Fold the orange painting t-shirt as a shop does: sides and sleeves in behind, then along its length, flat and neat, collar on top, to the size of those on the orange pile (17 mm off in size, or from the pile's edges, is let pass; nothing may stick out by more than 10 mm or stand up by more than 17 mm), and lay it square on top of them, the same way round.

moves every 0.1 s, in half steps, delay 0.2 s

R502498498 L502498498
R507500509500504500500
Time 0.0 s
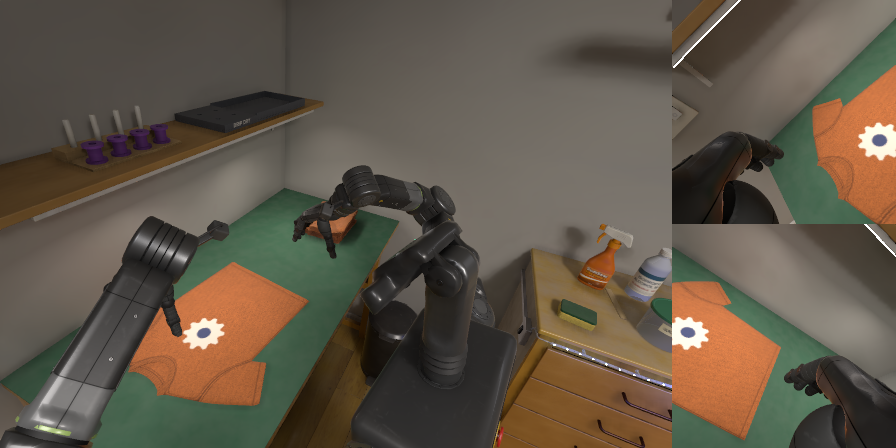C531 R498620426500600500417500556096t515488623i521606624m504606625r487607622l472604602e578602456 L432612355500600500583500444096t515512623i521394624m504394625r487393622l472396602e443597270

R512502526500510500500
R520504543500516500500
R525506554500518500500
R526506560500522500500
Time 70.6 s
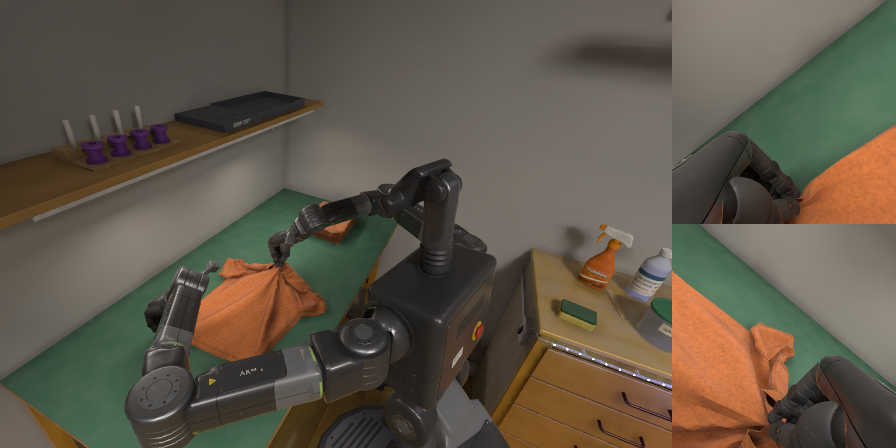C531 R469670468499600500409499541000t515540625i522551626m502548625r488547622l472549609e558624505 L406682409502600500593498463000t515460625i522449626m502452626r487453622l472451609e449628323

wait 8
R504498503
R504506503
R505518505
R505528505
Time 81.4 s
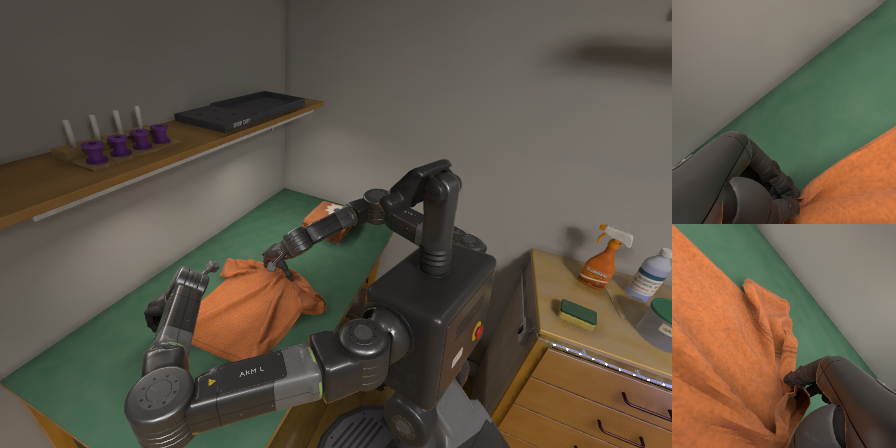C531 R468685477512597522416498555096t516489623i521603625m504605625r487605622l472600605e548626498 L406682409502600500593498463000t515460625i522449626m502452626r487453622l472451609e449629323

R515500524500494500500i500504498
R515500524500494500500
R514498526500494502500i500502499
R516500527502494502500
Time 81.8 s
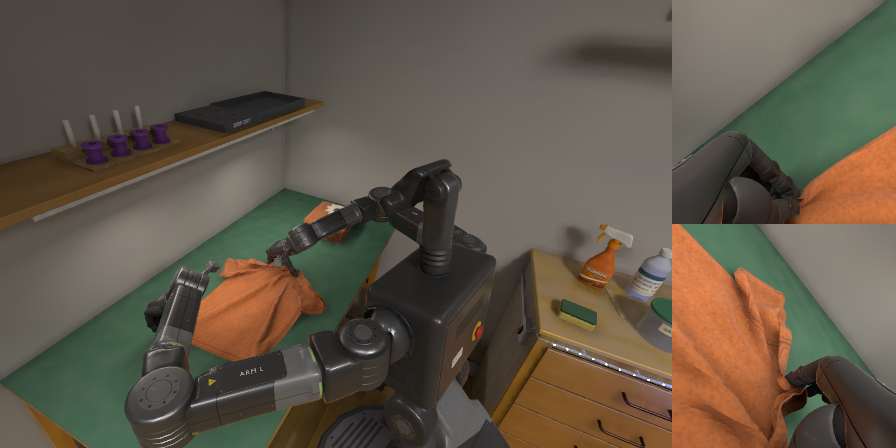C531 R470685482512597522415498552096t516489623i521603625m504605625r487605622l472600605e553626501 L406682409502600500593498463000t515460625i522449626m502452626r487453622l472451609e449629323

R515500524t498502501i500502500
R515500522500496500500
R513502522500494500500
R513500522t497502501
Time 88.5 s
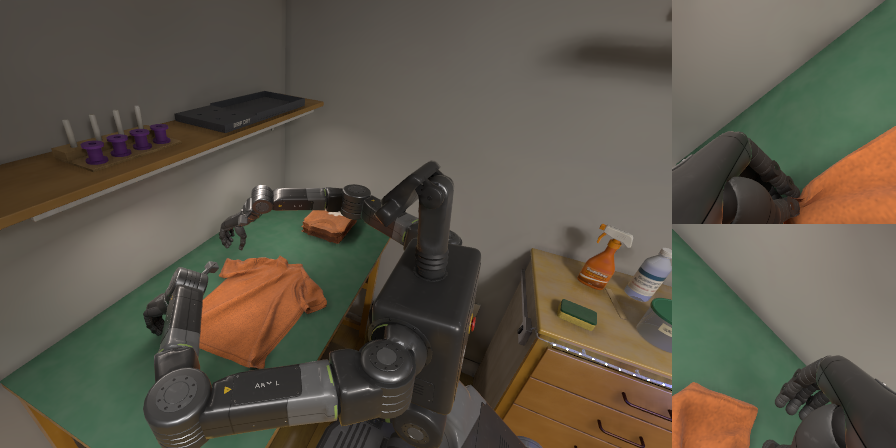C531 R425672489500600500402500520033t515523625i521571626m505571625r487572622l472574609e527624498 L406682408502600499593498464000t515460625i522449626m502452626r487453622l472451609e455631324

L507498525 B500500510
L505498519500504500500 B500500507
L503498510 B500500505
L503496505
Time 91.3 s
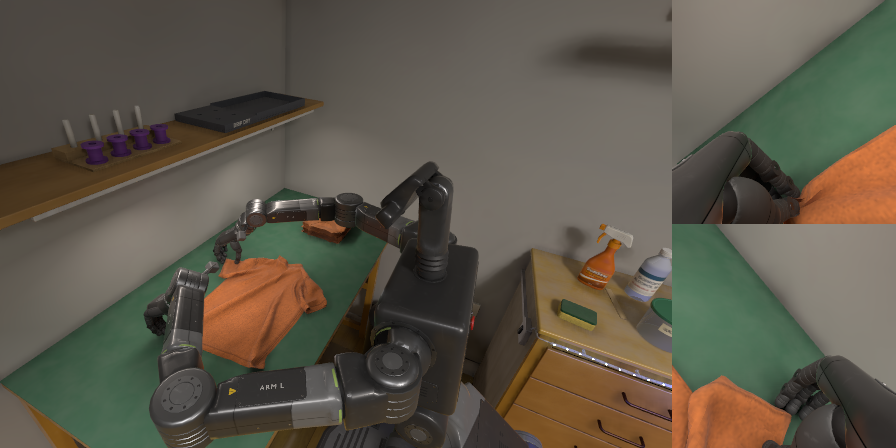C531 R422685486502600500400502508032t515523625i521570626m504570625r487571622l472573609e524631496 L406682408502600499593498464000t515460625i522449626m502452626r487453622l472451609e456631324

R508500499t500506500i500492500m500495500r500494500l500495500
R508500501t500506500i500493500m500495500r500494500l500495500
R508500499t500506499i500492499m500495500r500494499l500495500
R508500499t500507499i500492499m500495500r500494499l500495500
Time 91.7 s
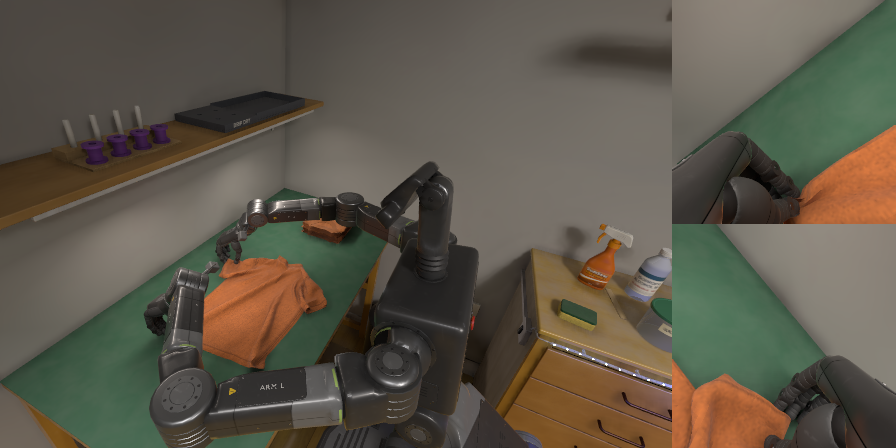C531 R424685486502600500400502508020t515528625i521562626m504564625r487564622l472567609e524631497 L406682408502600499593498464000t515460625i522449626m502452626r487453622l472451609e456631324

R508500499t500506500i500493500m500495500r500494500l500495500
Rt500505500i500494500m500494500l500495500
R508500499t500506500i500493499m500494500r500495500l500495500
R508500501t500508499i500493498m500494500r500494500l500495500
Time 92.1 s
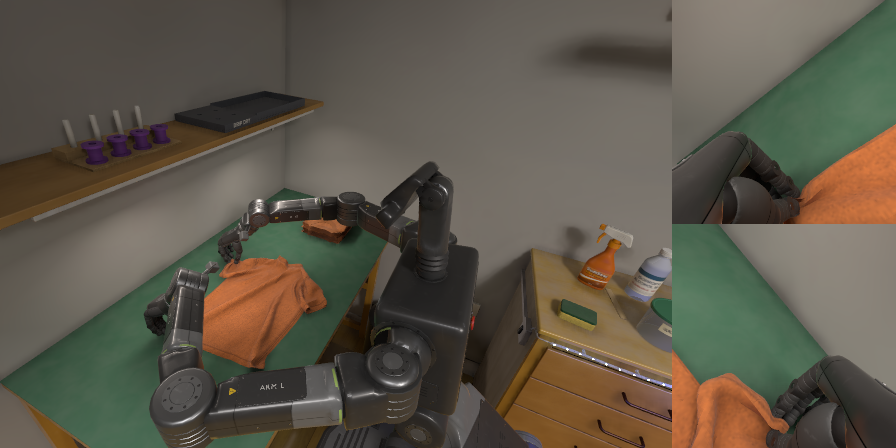C531 R425685485502600500400502508007t515534625i521554626m504557626r487556622l472560609e525631498 L406682408502600499593498464000t515460625i522449626m502452626r487453622l472451609e456631324

R510500501t501508499m500494499l501494500
Rt501504499i499496499m500493499r500495500l501494500
Rt501511497i499493498m501496498l500494500
Rt503526490i498484494m501493496
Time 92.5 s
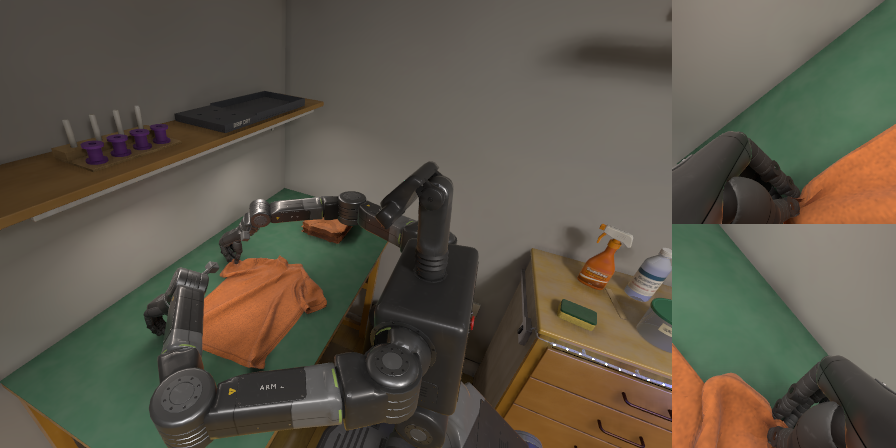C531 R426685485502600500400502508001t515537625i522553626m503552626r487549622l472553609e526631499 L406682408502600499593498464000t515460625i522449626m502452626r487453622l472451609e456631324

Rt505539480i497476489m501490494
Rt506543476i497474487m501488493
hold
Rm501487493
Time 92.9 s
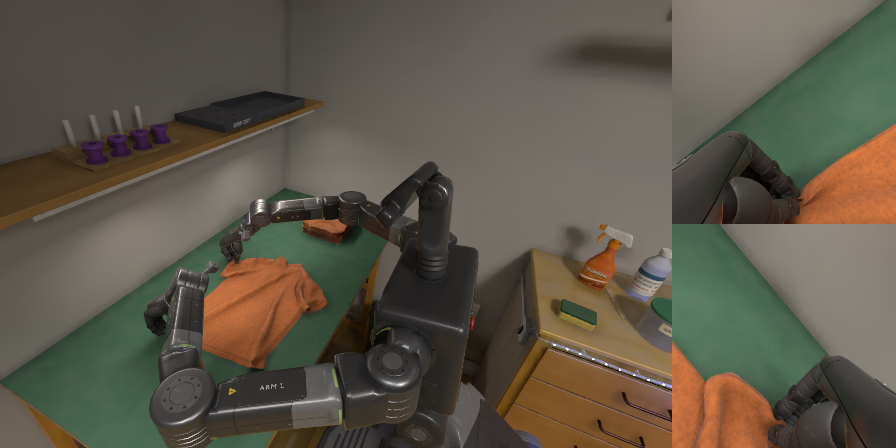C531 R426685486502600500400502508000t515538625i522552626m503552626r487547622l472549609e526631499 L406682408502600499593498464000t515460625i522449626m502452626r487453622l472451609e456631324

Ri497474487
hold
Rt506542476
Ri496473486
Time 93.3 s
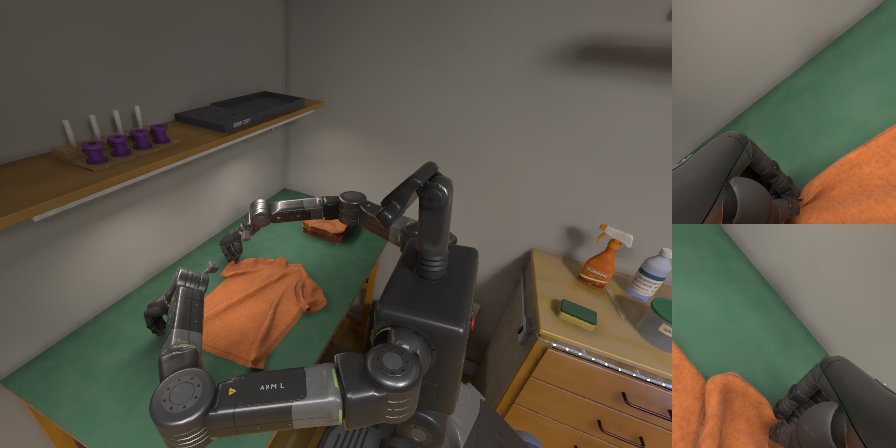C531 R426685486502600500400502508000t515540625i522553626m502550625r487547622l472549609e527631499 L406682408502600499593498464000t515460625i522449626m502452626r487453622l472451609e456631324

R500490500
R496478501 L500498502
R492474503501500504500 L498498502
R491480505501502508500 L498496502
R491488509500504512500 L498496500
R488492510502504514500 L498496502
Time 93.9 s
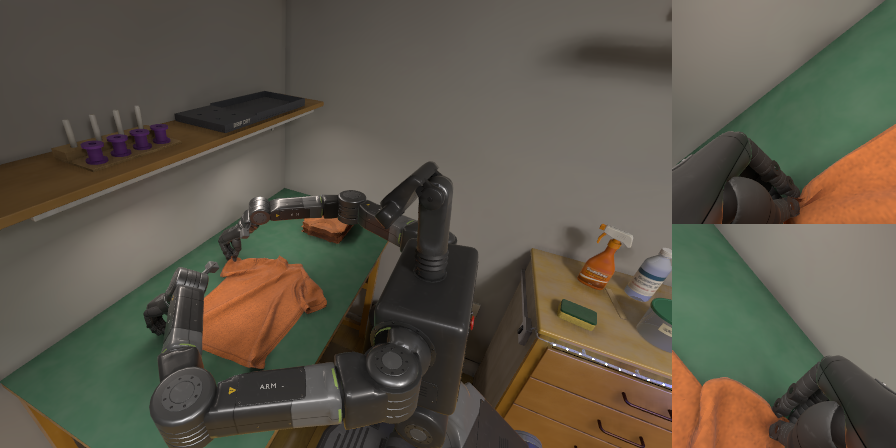C531 R425682486501600500400501508000t515541624i523553627m502550625r487547622l472549609e526629499 L406682408502600499593498464000t515460625i522449626m502452626r487453622l472451609e456631325

R486494510502506514500 L498498502
R484496512502506516500 L498498502
R482496514502506516500i495472486 L496498499
R482496514502506514500
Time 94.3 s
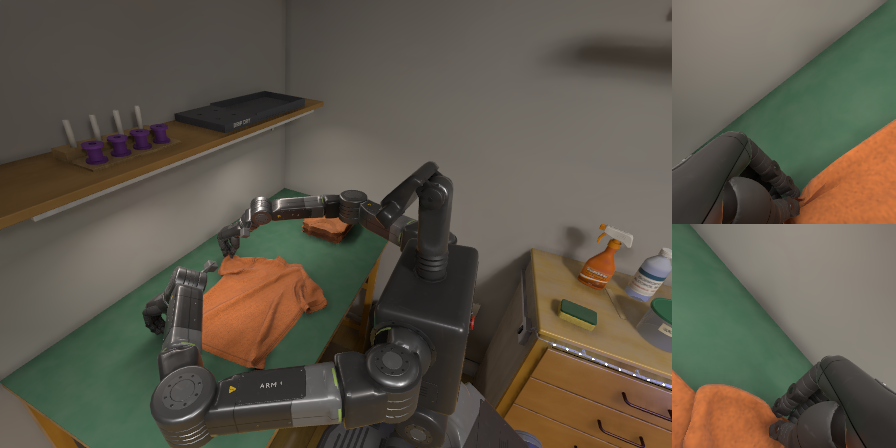C531 R421681488491600501401491512000t515541624i523553627m502550625r487547622l472549609e527630500 L405682409502600499593498464000t515460625i522449626m502452626r487453622l472451609e456631326

R482496514502504514500 L498498502
R484496512502504514500t506540477 L498498502
R486498512502504512500
R486498510501504510500 L500498500
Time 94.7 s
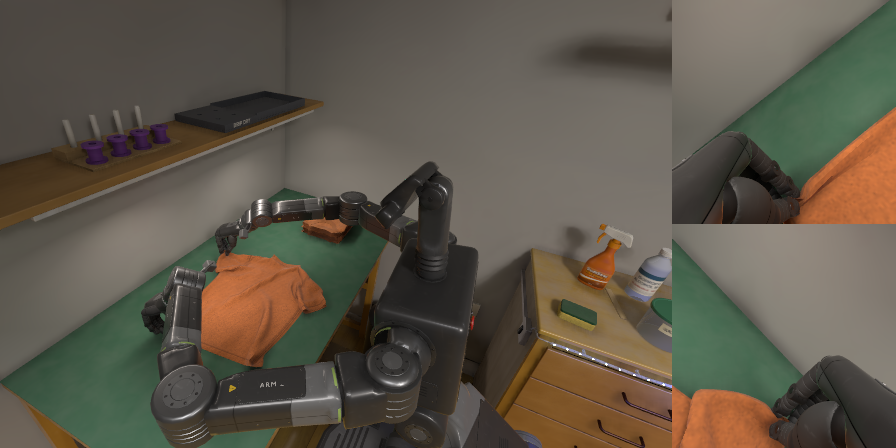C531 R417680491481598503403481515000t515541624i522553627m502550625r487547622l472549609e527632500 L404682409502600499593498464000t515460625i522449626m502452626r487453622l472451609e456632326

L500498500
R498496502
hold
hold
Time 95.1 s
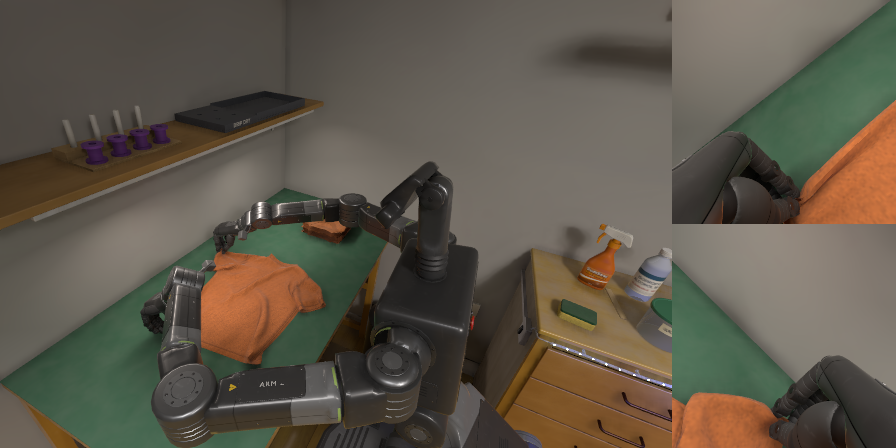C531 R414680493476597504405475517000t515541624i522553627m502550625r487547622l472549609e527633500 L404682409502600499593498464000t515460625i522449626m502452626r487453622l472451609e456632327

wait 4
L502496498
hold
hold
L502498498
hold
R504494499
R508486497502502502500 L502494498502500502500
R510476497502504502500 L505490497501500504500
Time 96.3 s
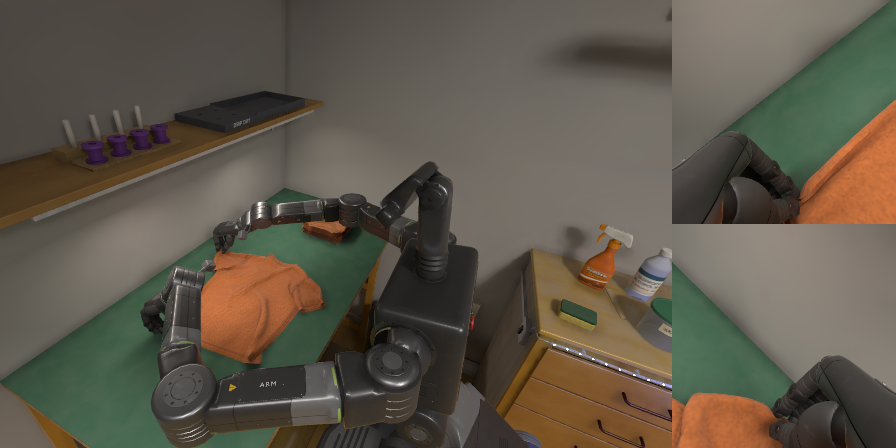C531 R414680493476597504405475517000t515541624i522553627m502550625r487547622l472549609e527633500 L404682409502600499593498464000t515460625i522449626m502452626r487453622l472451609e456632326

R515472496 L506488497501500506500
R517470494500504502500 L508488497501500506500
R521468493500504502500 L508488497501498506500
R523466491502506502500 L511488495503498506500
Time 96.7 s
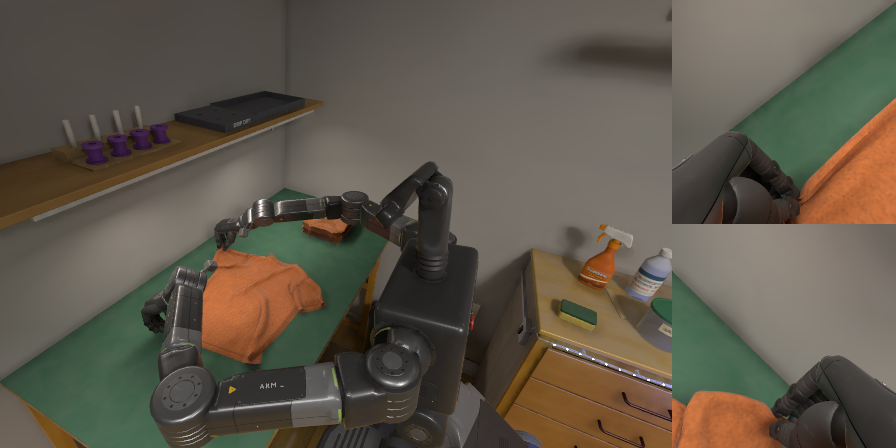C531 R416676492475597505405474518000t515541624i522553627m502550625r487547622l472549609e529631501 L404681409499600500593501464000t515460625i522449626m502452626r487453622l472451609e456631325

R528464490502506502500 L513486496503500506500
R532466488502506502500 L515488494503500506500
R538466489500506502500 L515486494503500506500
R540470486500504502500 L515488494503500506500
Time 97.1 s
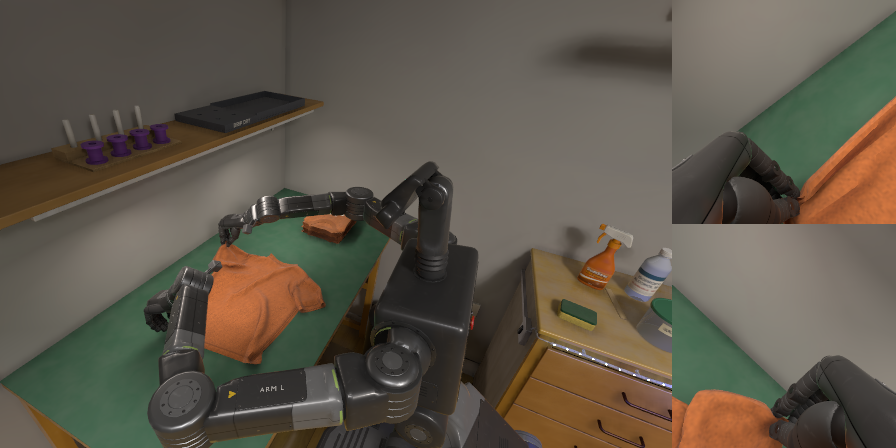C531 R421669490473596507407472522000t515541624i522553627m502550625r487547622l472549609e533628505 L406678408494600502593507465000t515460625i522449626m502452626r487453622l472451609e457631322

R545472484500504502500 L517488494503500508500
R547476482502506502500 L519490493503498508500
R551478481501508504500 L521492493503498508500
R553482479 L521494493503500508500
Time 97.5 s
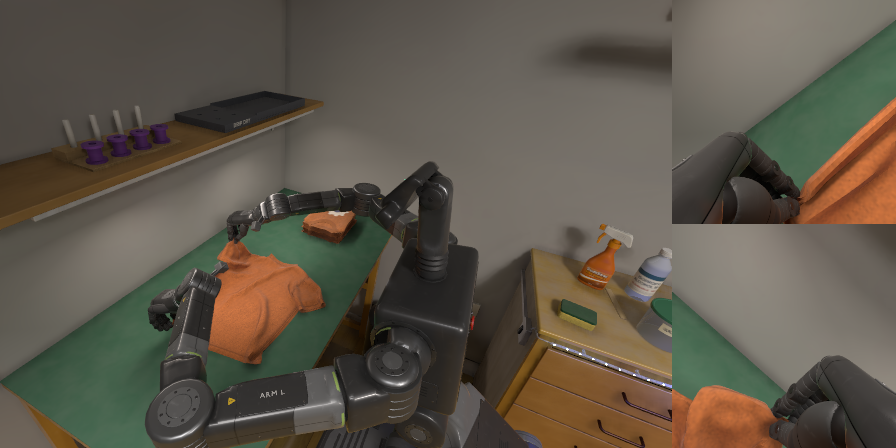C531 R430663488471595509408470526000t515541624i522553627m502550625r487547622l472549609e539626509 L409676407488599505593513465000t515460625i522449626m502452626r487453622l472451609e457631319

R555488482500506502500 L521496493503500508500
R555494482502506502500 L521498493503500508500
R555500480502508502500 L521500493503498508500e504500488
R555506480502506502500 L519502491503498508500
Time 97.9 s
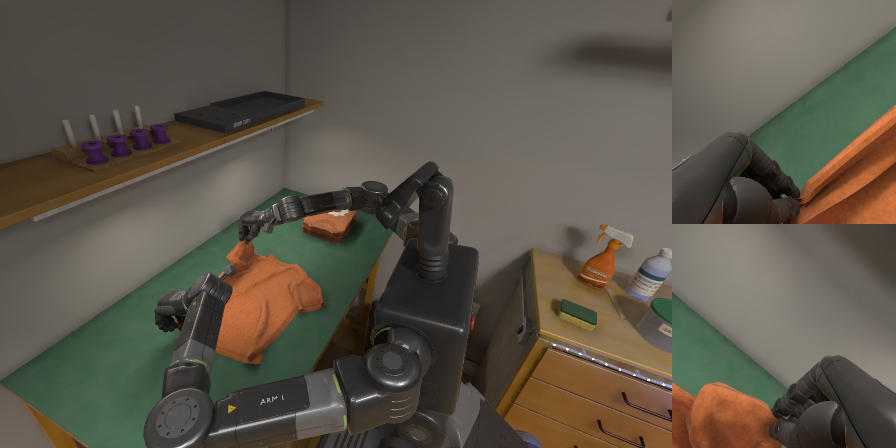C531 R441661484469595511410468530000t515541624i522553627m502550625r487547622l472549609e546626513 L413676406482598507592519466000t515460625i522449626m502452626r487453622l472451609e458632315

R553512481500506502500 L519502491503500508500
R551518481500506502500 L521504493503500508500
R549520481502506502500 L519504493503500508500
R547524482502506502500 L517506492503498508500
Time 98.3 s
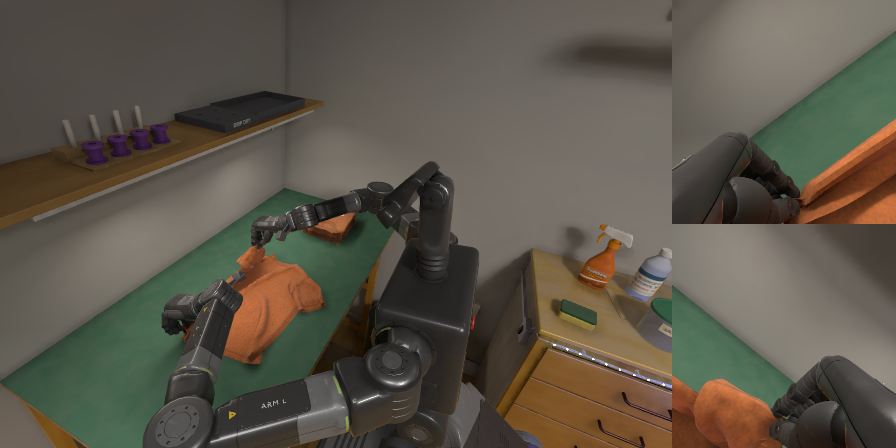C531 R451663480468594513412466534000t515541624i522553627m502550625r487547622l472549609e551627515 L417676404476597509591525467000t515460625i522449626m502452626r487453622l472451609e459633313

R543528484500506502500 L517508494501498508500
R538530485500506502500 L517508496503500506500
R534532489502506502500 L515508496503500506500
R530532490502506502500 L511510493503500506500
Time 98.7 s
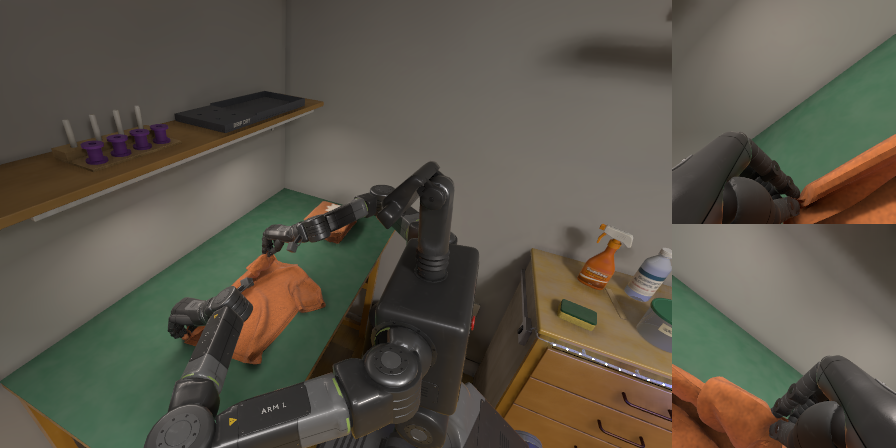C531 R460669476467593514415464537000t515541624i522553627m502550625r487547622l472549609e554631516 L420678404471595510590531468000t515460625i522449626m502452626r487453622l472451609e460635311

R526532489 L511510495501500506500
R523532491500504500500 L509508495501500506500
R521530493502504502500 L508508497503498506500
R515526492502504502500e492496499 L506508497503498506500
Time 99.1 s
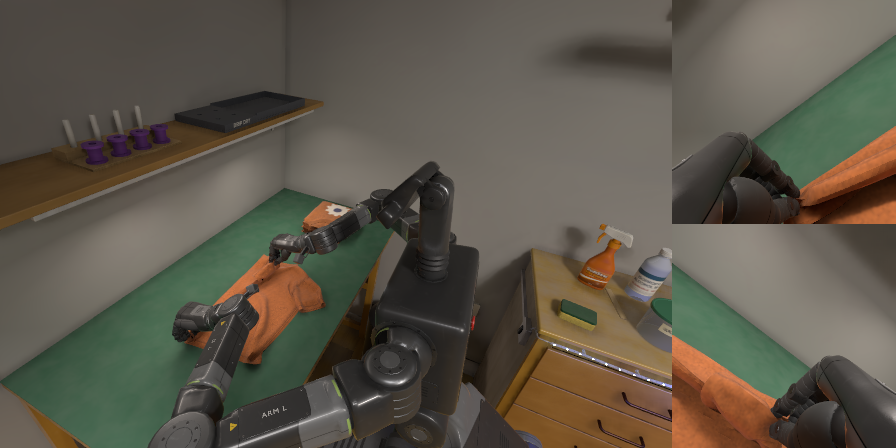C531 R465676475466593516416462540000t515541624i522553627m502550625r487547622l472549609e556635516 L422680403467594512588535468000t515460625i522449626m502452626r487453622l472451609e461637310

R511524491500504502500e482464497 L506508497
R508516497e480450497 L505504497501500504500
R506506501500502500500e490468499 L502500498
hold
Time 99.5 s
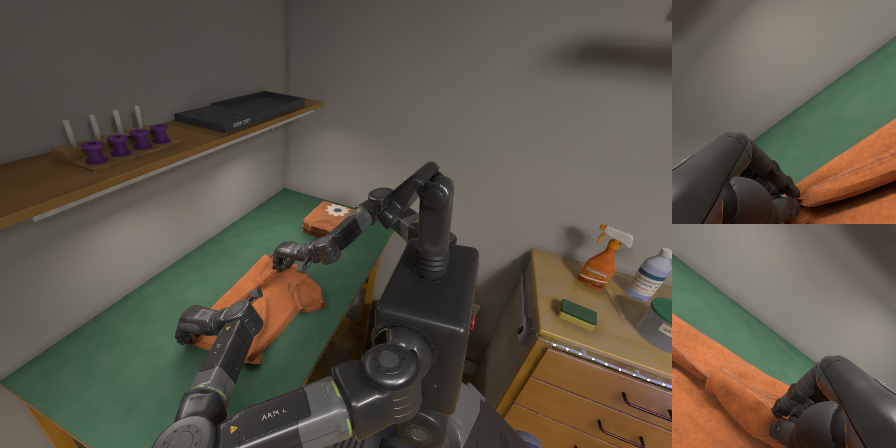C531 R467681474465592517418461542000t515541624i522553627m502550625r487547622l472549609e554630516 L422682402463592513587539470000t515460625i522449626m502452626r487453622l472451609e461639309

hold
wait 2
Rt505537480i496475488m503491495r500501500l500502500 Lt505462479i497523489m503510494r500498500l500499501
Rt503519491i498489495m502500498r499509501l499508501 Lt503480490i498509495m502499497r500492501l499492501
Rt500494499i499509500m502514501r499516501l499518501 Lt500505498i500489500m501485500r499482501l498484501
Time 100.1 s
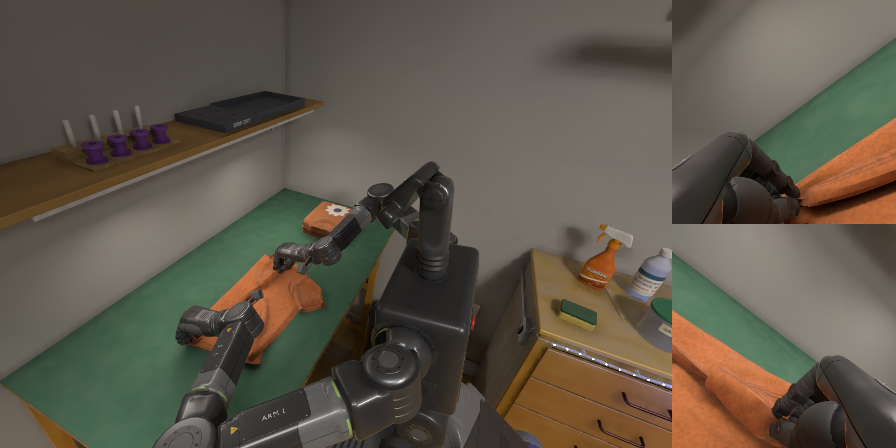C531 R468681474465592517418461542000t515541624i522554627m502550625r487547622l472549609e553629516 L423682402463592513587539470000t515460625i522449626m502452626r487453622l472451609e461640309

Rt500483500i499510498m501513499r500519501l500519500 Lt500516500i500483500m501484500r499478501l500479500
Rt500479501i498516499m502516500r501511499 Lt501519501i500481500m501485500r501486500l501486499
Rt500485501i499514498m501511500r501508499l501507499 Lt500514501i500489500m500490500r501493499l502493499
R502498498t500495500i499507499m500506500 Li500497499m500495500
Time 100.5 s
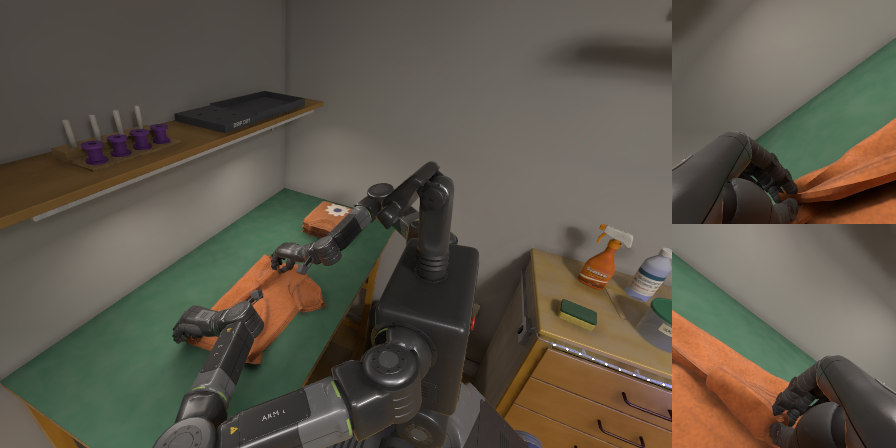C531 R468681474465592518418461542008t515537623i522560626m503560625r487562623l471565610e553629516 L423682402463592513587539470009t515463623i521440626m504440626r486437623l470435610e461640309

Rt500501500i501500500m500501500 Lt500501500i500501500
Ri500497501m500499500
Rt500505499i500502500r500498500l501498500 Lt500499500i500501500
Rt501509499i499500500m500499500r500497500
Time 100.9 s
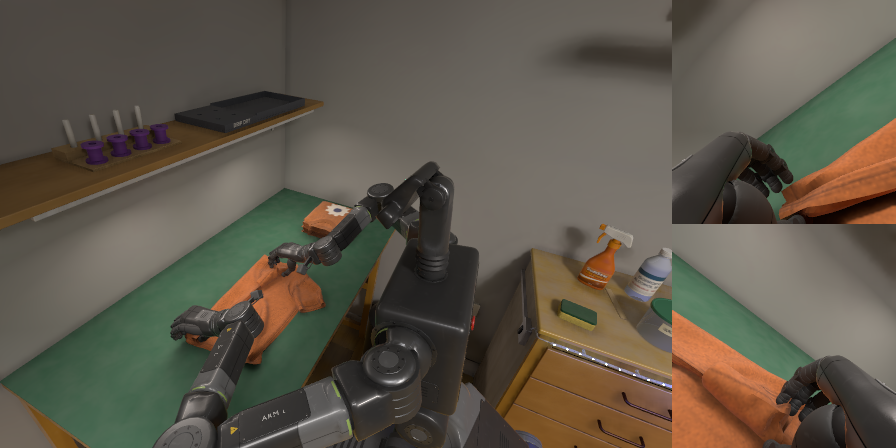C531 R468681474466592518418461542032t515524624i521571625m504570625r488570622l472572609e553629516 L423682402463592513587539470032t515477624i521430626m504431626r487430622l472429609e461640309

Rt501511498i500498499m500498499r500497500l500497500
Rt500507499i500497500
Rr500498500l500498500
R502498500499500496500t500498501i500501501m500500501 L502498500497500495500
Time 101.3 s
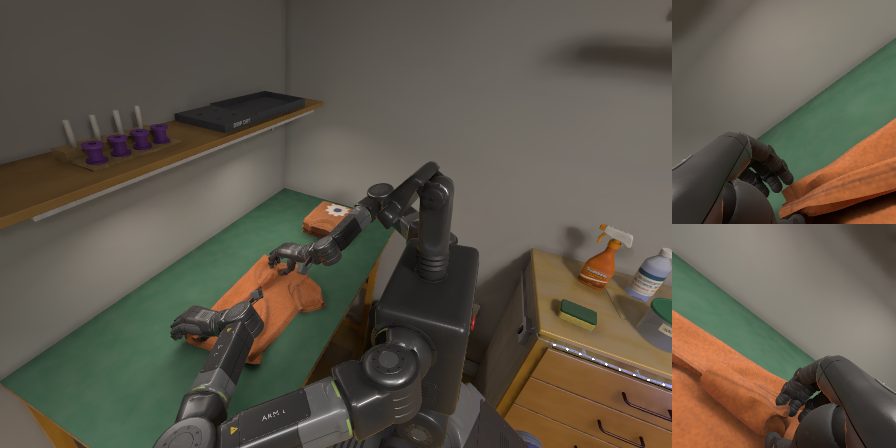C531 R468681474466592518418461542023t516532623i521571625m504569625r488567622l473569609e553629516 L423682402463592513587539470030t515476624i521431625m504431626r487430622l472429609e461640309

R502498500494500487500t500497501i500501500 L500498500494500485500
R502498500489500476500m500499501r500499500l500499500 L500496500491500475500e492474511
R502498500484500469500r500498500l500498500 L500496498489500466500
R500496500482500467500t500499500 L502494498489500464500
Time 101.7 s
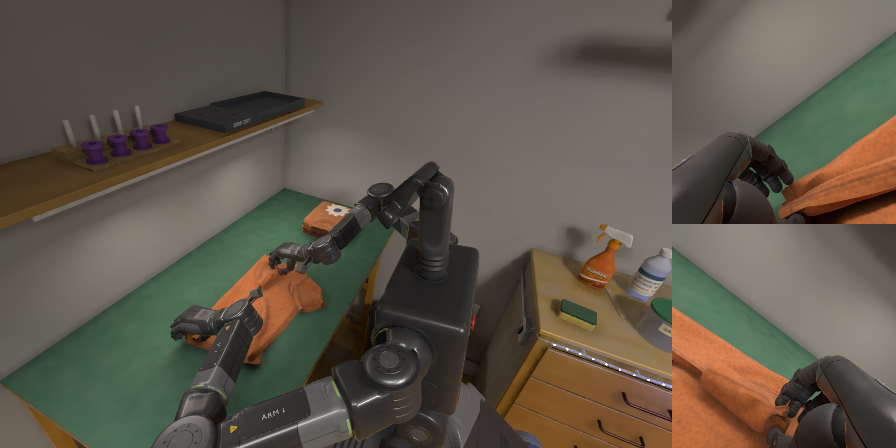C531 R468682474471595515416468543021t515533624i521570625m504568625r488565622l472567609e553627516 L423683402469595510589532469030t515476624i521431625m504431626r487430622l472429609e461637310

R502496500484500469500r500499500 L502496500490500468500
R505496497489500476500t500498501 L504496499491500477500
R513496494493500489500 L513496496496500487500
R521496493t500493501i500499501m500502500r500506500l500506500 L519492493
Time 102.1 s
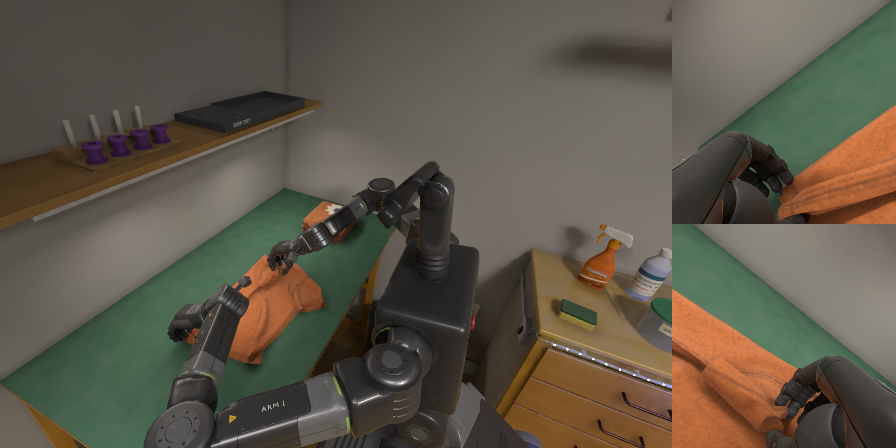C531 R469682473492600504411491545022t515531624i521570625m504567625r488564622l472566609e551623515 L423682402492600503594509467030t515476624i521431625m504431626r487430622l472429609e459633313

R523494493500500500500t500494500 L521490493
R521488495i500499500 L519482493
R517480494 L515474494
R515472494 L513466496
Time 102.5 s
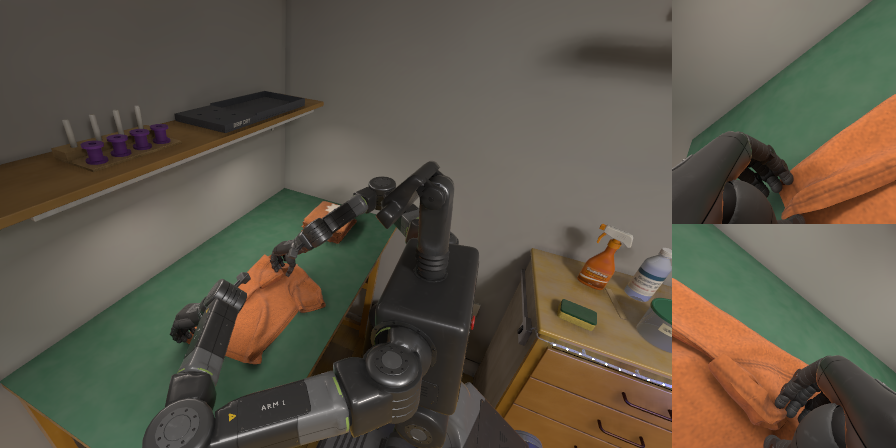C531 R473681472495600502411495545029t515525625i521569626m504569625r488569622l472571609e553622516 L427681401495600502594505467030t515476624i521431625m504431626r487430622l472429609e459633312

R515468492 L515464494
R517466492 L518466490498502498500e501478492
R518466490498498498500 L520468489
R516468488498496498500 L520470487498502498500
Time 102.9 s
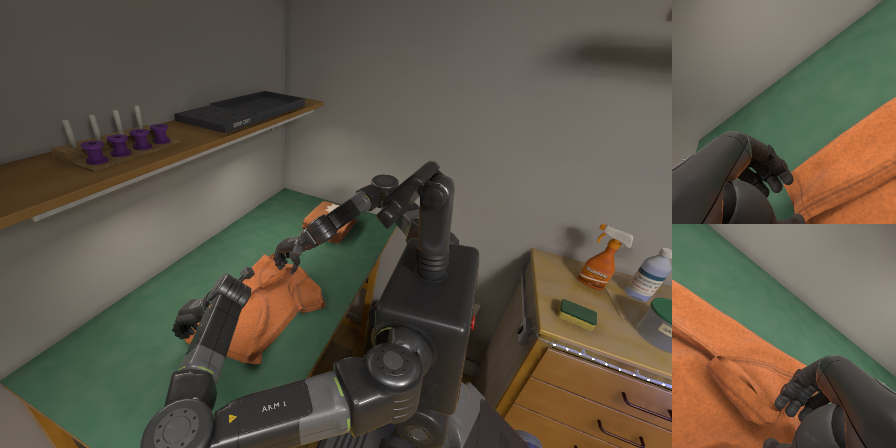C531 R476676471495600502411495546030t515524624i521569625m504569625r488570622l472571609e555620516 L430675400495600502594505467030t515476624i521431625m504431626r487430622l472429609e460629311

R516468488499496496500 L522470487498502498500
R518470486 L520472485499504496500
R518474486498498498500 L522476485
R516474486498496498500 L522476485500502498500
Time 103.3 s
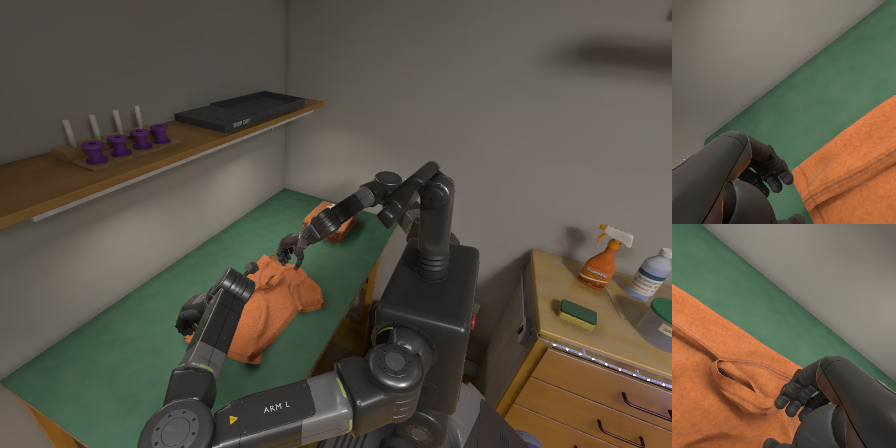C531 R479670469498600501410497544030t515524624i521569625m504569625r488570622l472571609e556617516 L434669397497600501594503466030t515476624i521431625m504431626r487430622l472429609e460626308

R514476486 L522478487498502498500
R514480486500498498500 L520482489
R512482488498498498500 L518486488
R509486491 L514488490500500498500
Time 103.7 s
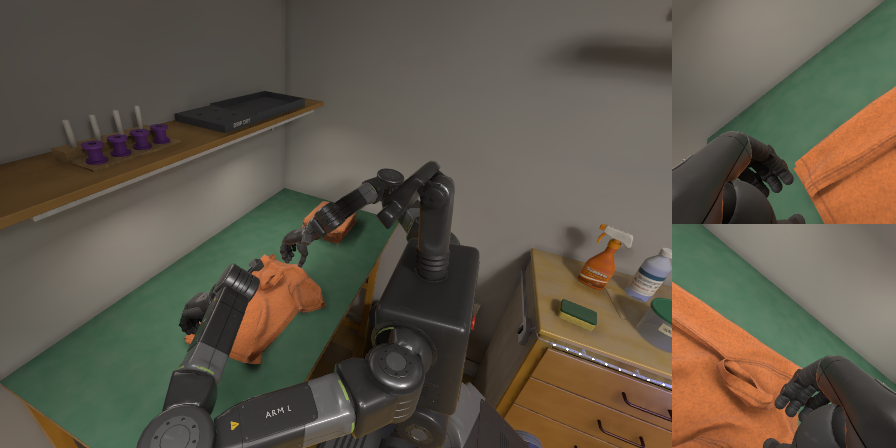C531 R482665466499600501409499542030t515524624i521569625m504569625r488570622l472571609e556615516 L438665394499600500593501464030t515476624i521431625m504431626r487430622l472429609e461625306

R505492495 L509492495
hold
hold
hold
